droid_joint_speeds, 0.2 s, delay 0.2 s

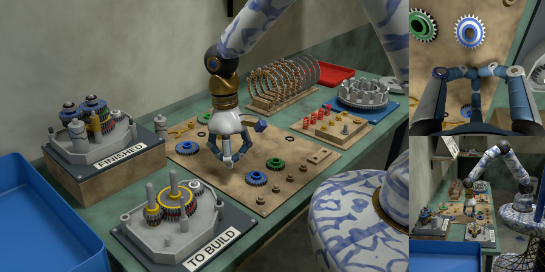R joints -25 29 8 113 -1 45 -55, 391 215 28, -13 -2 -99, 4 100 -3, 5, tips 0 -7 131, 11 4 133, -11 4 133. Torso joints 498. Base. Camera -231 552 528, 79 -34 -51, -42 -91 -3

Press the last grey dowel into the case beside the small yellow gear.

[0.67, -0.01, 0.44, 0.20, 0.41, -0.29, -1.01, 1.00, 0.000, 0.000, 0.000, 0.000, 0.000, 0.000, 0.000, 0.000, 0.000, 0.000, 0.000, 0.000, 0.00]
